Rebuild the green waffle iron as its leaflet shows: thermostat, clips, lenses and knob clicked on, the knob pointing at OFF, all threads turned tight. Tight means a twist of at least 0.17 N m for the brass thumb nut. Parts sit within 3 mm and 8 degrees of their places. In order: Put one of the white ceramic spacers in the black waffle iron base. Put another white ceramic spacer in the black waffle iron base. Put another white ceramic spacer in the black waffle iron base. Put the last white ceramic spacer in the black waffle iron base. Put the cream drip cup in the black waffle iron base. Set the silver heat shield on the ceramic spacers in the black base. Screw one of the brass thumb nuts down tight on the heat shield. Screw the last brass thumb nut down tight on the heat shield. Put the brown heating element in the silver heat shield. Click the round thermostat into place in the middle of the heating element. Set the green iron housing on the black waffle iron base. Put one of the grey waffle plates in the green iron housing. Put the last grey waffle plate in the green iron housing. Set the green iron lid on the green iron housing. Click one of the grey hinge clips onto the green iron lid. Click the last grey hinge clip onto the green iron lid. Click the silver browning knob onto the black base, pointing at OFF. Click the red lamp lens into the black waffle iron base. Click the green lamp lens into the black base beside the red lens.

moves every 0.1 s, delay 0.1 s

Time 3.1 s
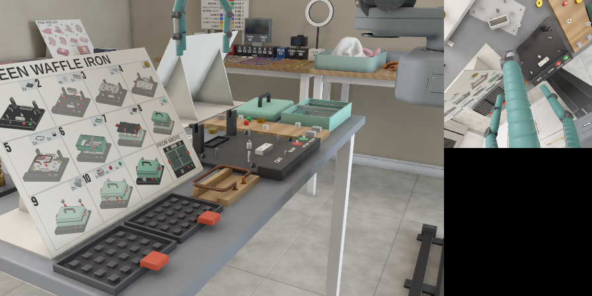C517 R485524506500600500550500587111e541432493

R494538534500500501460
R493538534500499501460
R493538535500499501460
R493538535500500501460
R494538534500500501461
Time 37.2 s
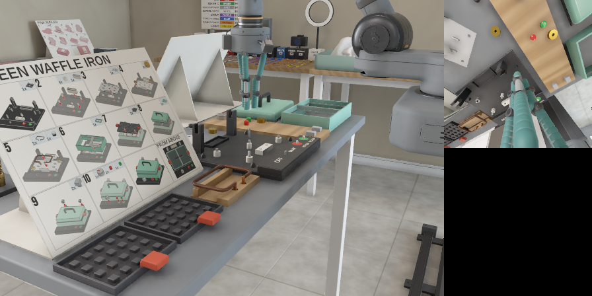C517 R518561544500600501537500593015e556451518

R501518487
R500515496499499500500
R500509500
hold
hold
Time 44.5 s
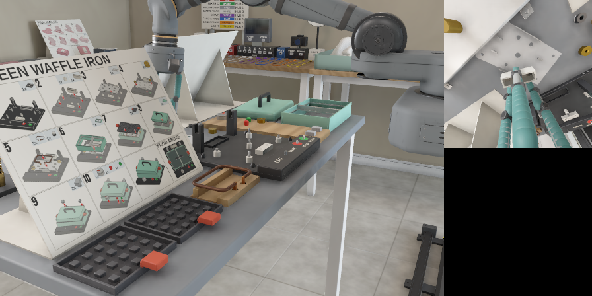C517 R461570534492600495542508591039e520486516

R543480492503486498500
R552492490503483497500
R555499489503482496500
R553501490502482495500
R546507492502484495500
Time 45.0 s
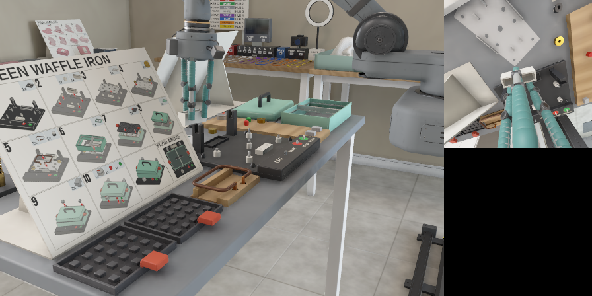C517 R485562529496600499515502599039e536463511

R535513493501488496500
R520517496501493497500
R507517499
R501511500
hold
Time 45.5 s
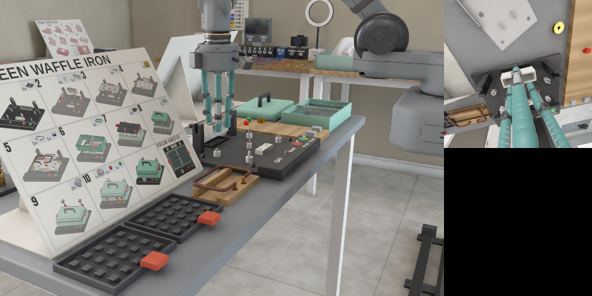C517 R497570526501600500499500600038e541458509

R500500500
hold
hold
hold
hold
R500500500500500501500
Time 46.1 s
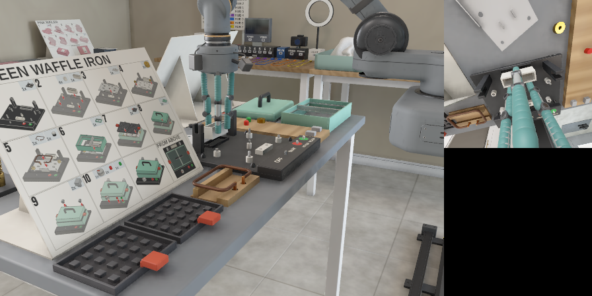C517 R497570526500600500500500600038e540458510

R500501500
R500502499501500501500
R499502499501500501500
R499501499501500502500
R500501499
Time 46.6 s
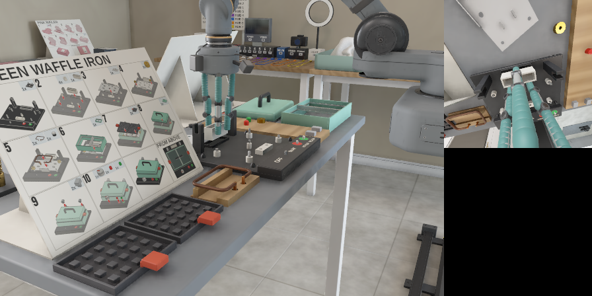C517 R497571526499600501500499600038e540458509

R500501500501500501500
R499501500
R499501500500500501500
hold
hold
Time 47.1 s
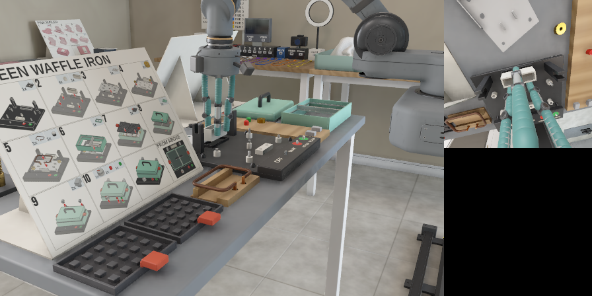C517 R497571526497600502500498600038e541458509

hold
hold
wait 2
R500500500500499496500
R500501500499499492500
R499501501499499489500
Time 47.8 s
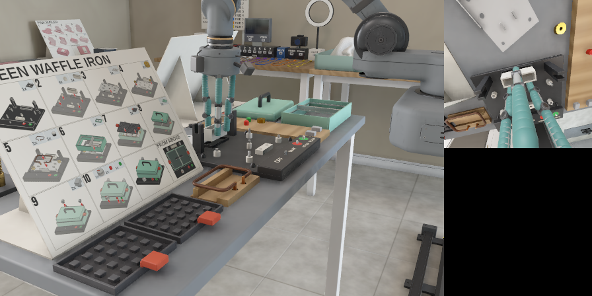C517 R497571526498600502499498600039e540458509

R498502501499499489500
R499503500499500493500
R499505500
R499504500
R498502499
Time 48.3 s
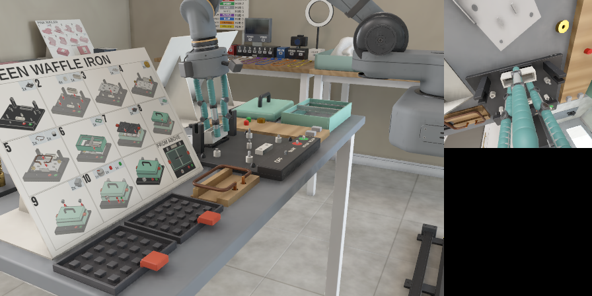C517 R497573526513599500498500600038e533465510

R498501499500500502500
R499501499501500504500
R501502500501500508500
R502503500501499511500
R502503500501499510500
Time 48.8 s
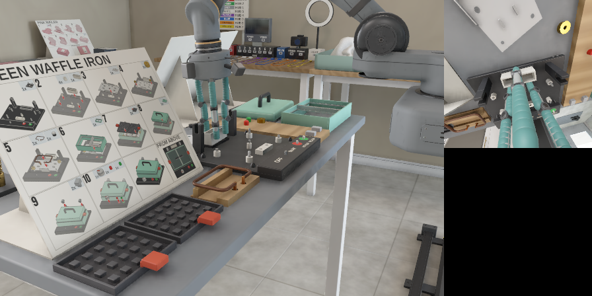C517 R496573526509600501499499600038e535463510

R501503500501500506500
R501503501500500502500
R500503501
R500502500
R500501500
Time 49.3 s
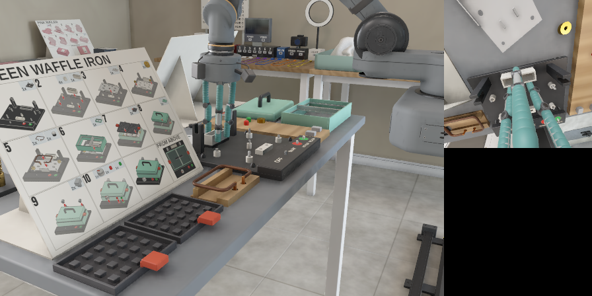C517 R497575526496600502498498600038e539459510

hold
hold
R500501500500500500510
hold
hold
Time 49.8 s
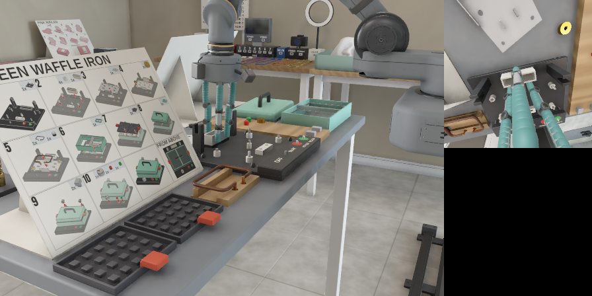C517 R497575526496600503498497600040e539459509

hold
hold
hold
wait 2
R500489500
R498478500
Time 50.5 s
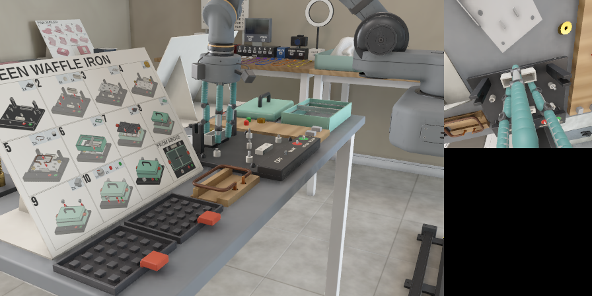C517 R497575526496600503498497600049e539459509

R489472502500501501500
R477474503499502502467
R463484504499502503500
R454495505499502504500
R451500506500503504500
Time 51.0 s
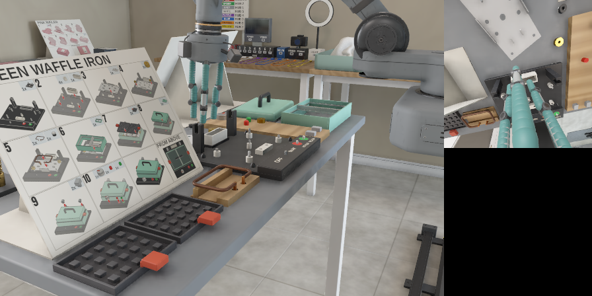C517 R486563527493600502501498600040e540458509

R451501506500503504500
R451501506499503505500
R453502506499503505500
R462508505500502504500
R473515503500501503500
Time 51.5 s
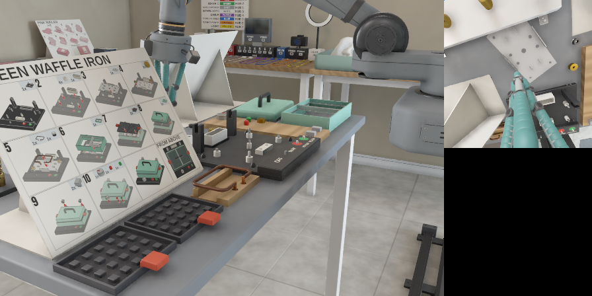C517 R461564531487599501507500600016e526474511

R486518502
R495516501
R499509500
hold
hold
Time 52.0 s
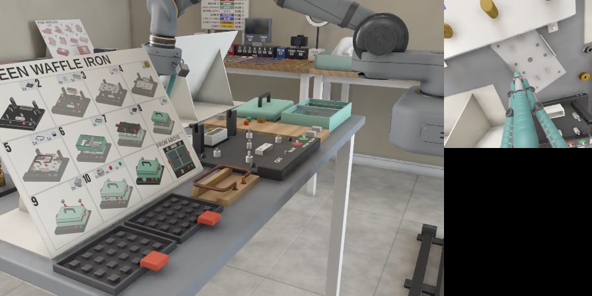C517 R456571532485599501507500600016e521482512

hold
hold
R498508500500501501500
R497516499
R496520499
R496519500
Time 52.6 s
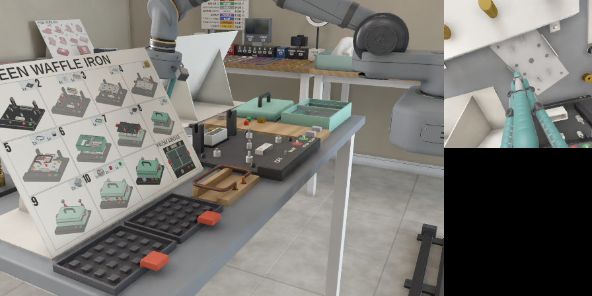C517 R455574531484599501508500600016e520483512

R497517500
R498514500
R499508500
hold
hold
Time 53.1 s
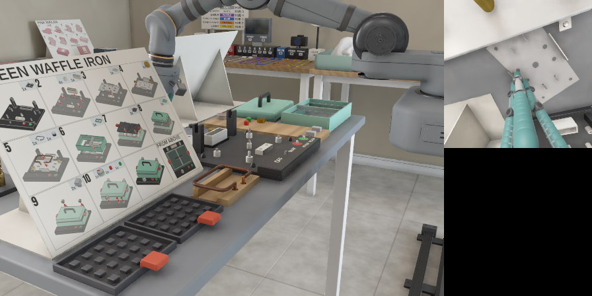C517 R454582531484599501508500600016e518488512

R499501500500500500485
hold
hold
hold
hold
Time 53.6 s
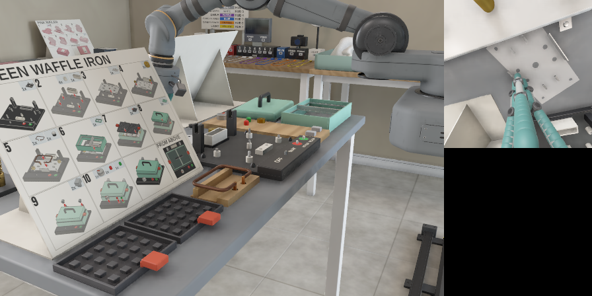C517 R454582531484599501508500600008e518489512

hold
hold
hold
R503497499500505500500
R507495497500511500500
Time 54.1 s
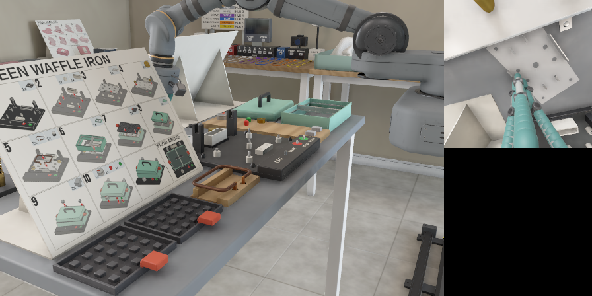C517 R454582531484599501509500600007e518489512

R509495496501514500500
R509496496501515499500
R509496496500515499500
R508495496500514500500
R508490497501512500500
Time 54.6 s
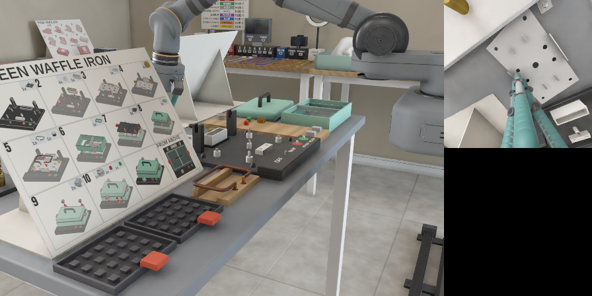C517 R458580529485599505532500595007e520482509

R507484497501510500500
R504471497
R502459499
R505453499500497499500
R512455497500493498500
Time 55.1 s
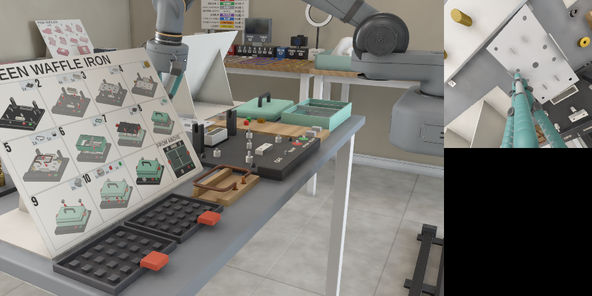C517 R461565528485599508545500589007e524473506

R528472493500482497500
R544490488500472497500
R552499487500468497500
R554500487499467496500
R553500486499466496500
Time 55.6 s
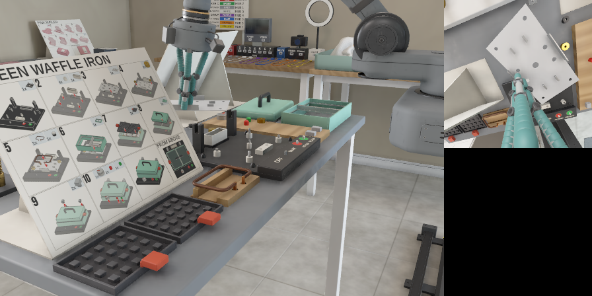C517 R480556522486599502504498600007e539458505

R553500486499466497500
R553500486499466498500
R553500487498466499500
R553500487498466499500
R552500487498467500500
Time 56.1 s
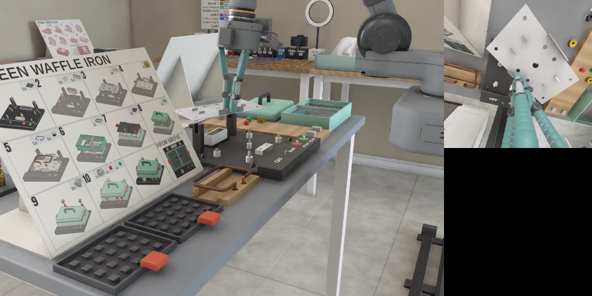C517 R508556515489599494444499583007e559447506

R550501487498468501500
R546504488498471501500
R528516493498482500500
R510528497499493499500
R500529500
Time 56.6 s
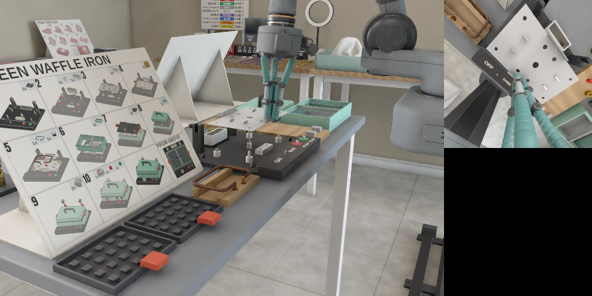C517 R529560509492599486413500550007e574443507

R499520500
R501509500
hold
hold
hold
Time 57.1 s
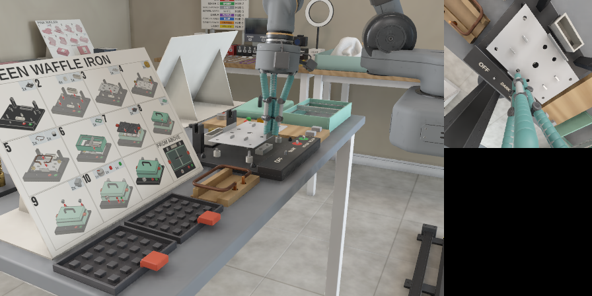C517 R529568509492599487413500549007e566446510

hold
hold
hold
R499503500500500501500
R499507499
R499510499
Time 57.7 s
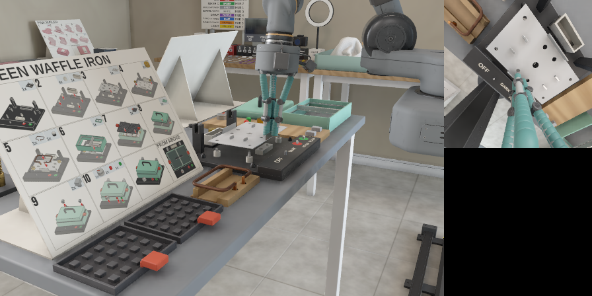C517 R529569509492599486413500550007e566446510

R500510499
R500510500501500501500
R500509501
R500505501
hold
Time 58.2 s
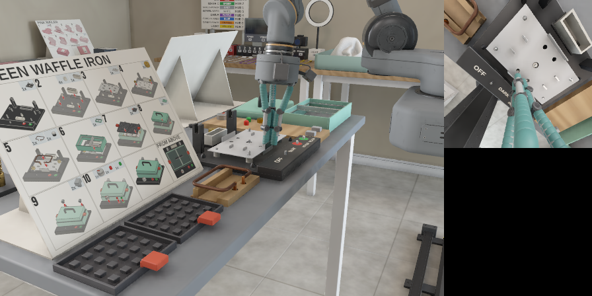C517 R529575508492599487413499549007e561449511

hold
R500500499500500500510
hold
hold
hold
hold
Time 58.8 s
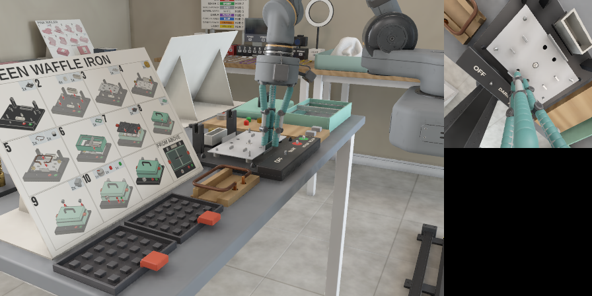C517 R528575508492599487413499550014e561449511

hold
R500488500
R499476501
R496465506500499500500
R492462513501496500524
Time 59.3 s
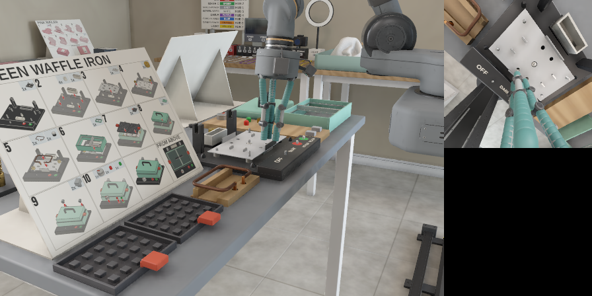C517 R528570508491599487413499549017e565447510

R485469525502493499500
R478480535503491499500
R473491541504489499500
R471497544504488499500
R471500544504488499500
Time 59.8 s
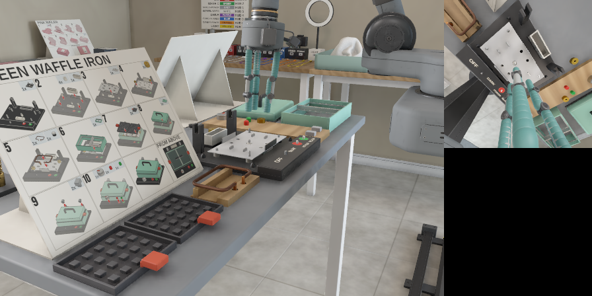C517 R520556523494599490407498537041e568446513

R472501544504489500500
R472501543504489500500
R472500543504488500500
R472501543504488499500
R473504542504489499500
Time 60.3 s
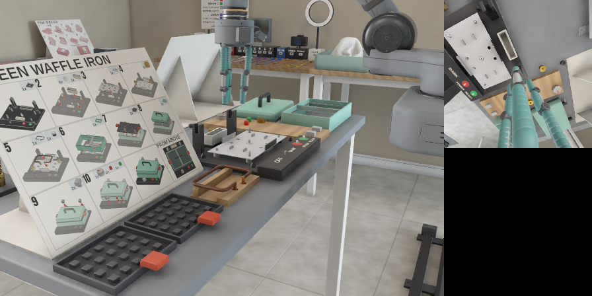C517 R505556546498600495401498516041e554456525

R475512537504490500500
R480521530503492500500
R487528519502495500500
R493530510502497501500
R496525504
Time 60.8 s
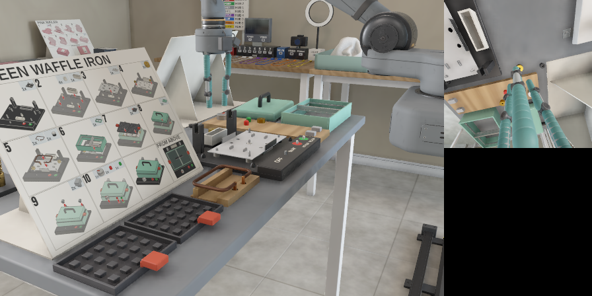C517 R495564564501600499400501500041e542472535

R499518501
R500510500
hold
hold
hold
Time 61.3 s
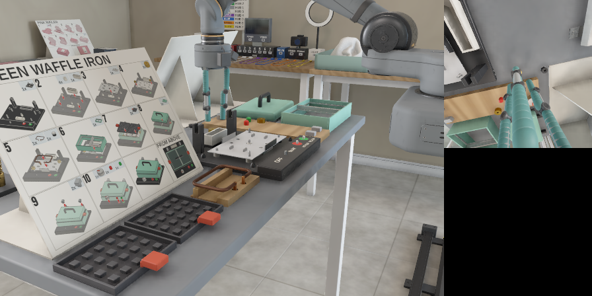C517 R494572565500600500400500498041e540475536

hold
R499511499
R498521499
R498525499
R499521500
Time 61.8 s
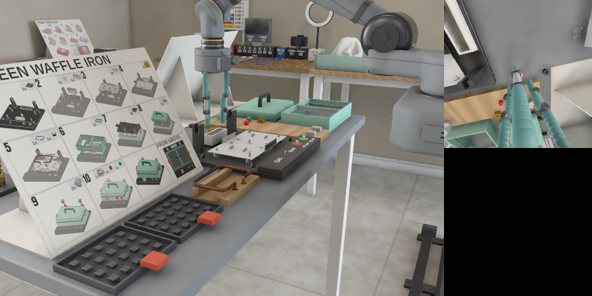C517 R494577564500600500400500499041e539477536

R500512500
hold
R500500500
R500500500500500500474
hold
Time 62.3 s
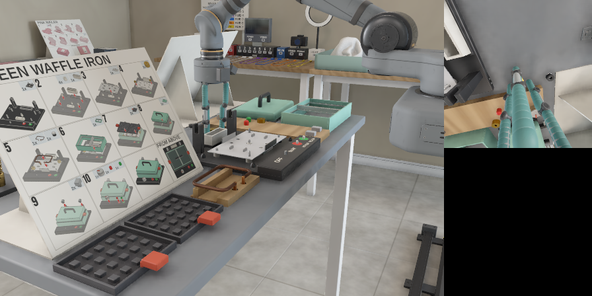C517 R493582564500600500400500499041e537480537

hold
hold
hold
hold
hold
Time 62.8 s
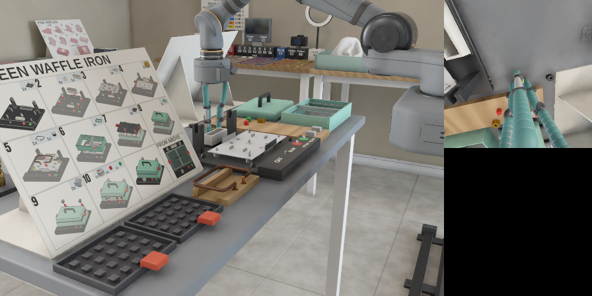C517 R493582564500600500400500499024e537480537

hold
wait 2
R500488500
R500475500
R501463500
R503457498
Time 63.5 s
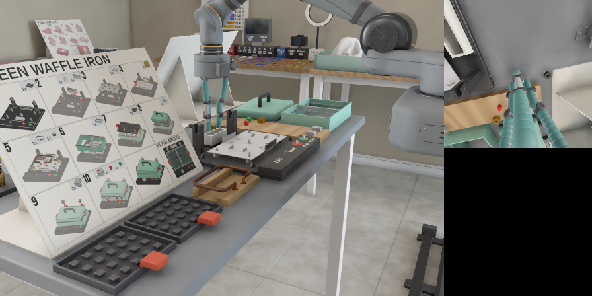C517 R493579564500600500400500499023e539477536

R508455492
R514458486
R523468477
R531479470
R535489466
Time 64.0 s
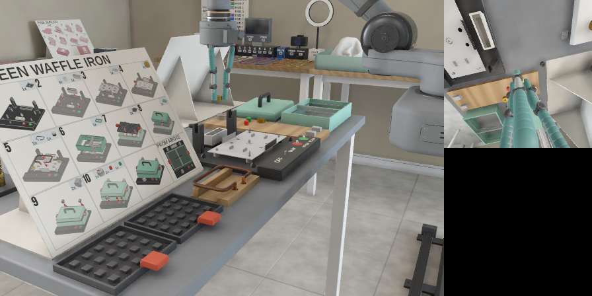C517 R499556559499600501400499499023e548463530

R536498466499501499500
R533509468
R528517473
R518525482
R510528491
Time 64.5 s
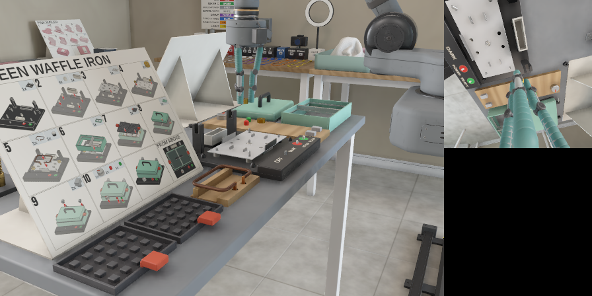C517 R516557542499600501400499499023e561451520

R504525496
R501518499
R500509500
hold
hold
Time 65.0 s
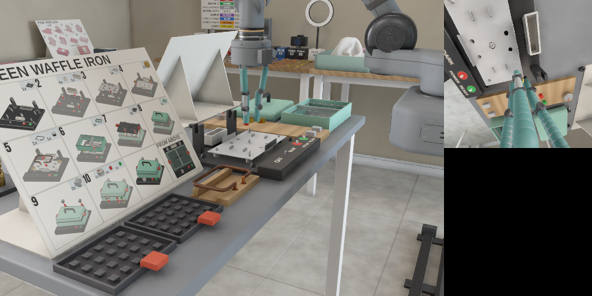C517 R518568539500600500400500499023e558453522

hold
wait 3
R501505500
R501509500
R500510500
R500509500
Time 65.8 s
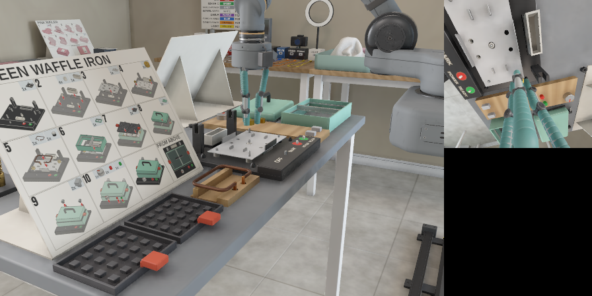C517 R519570539500600500400500499023e557454522

R500509499
R500509500
hold
hold
R500501500
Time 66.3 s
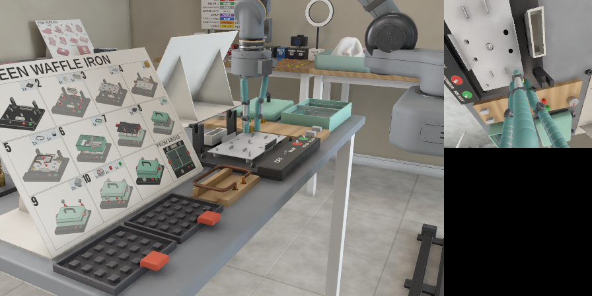C517 R519574539500600500400500499023e555456523

hold
R500501500500504500504
R500501500500523500500
R500501500500545500500
R500501500500555500500
R500501500500557500500
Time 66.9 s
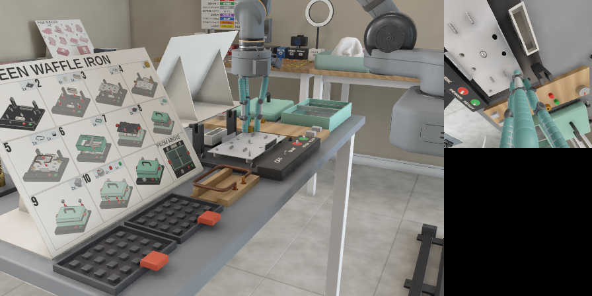C517 R519574539500600500405500532023e554455523

R500501500500558500500
R500501500500558499500
R500501500500557499500
R500501500500557500500
R500501500500558500500
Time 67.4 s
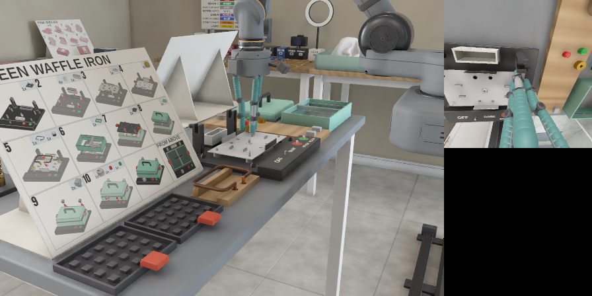C517 R518574539500600500471500596023e552455521

R500501500500558500500
R500501500500557500500
R500501500500557500500
R500501499500557500500
R500500499500557500500
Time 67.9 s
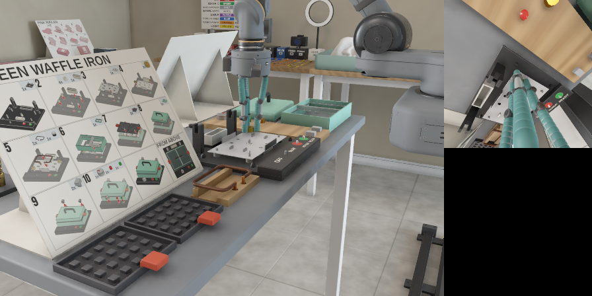C517 R518574539500600500576500565023e551455519

R500501499500558500500
R500501499500558500500
R500501499500557499500
R500501499500557499500
R500500499500557500500
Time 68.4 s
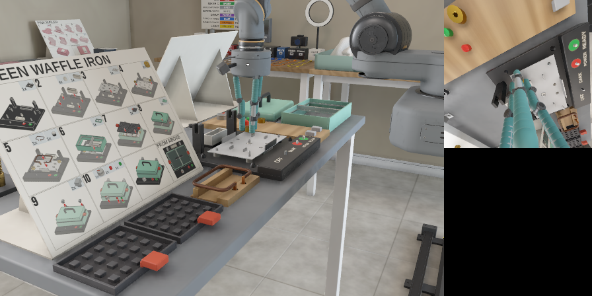C517 R518574539500600500594500466023e549455517

R500500499500557500500
R500500499500557500500
R500500499500557500500
R500501499500556500500
R500501499500553500500
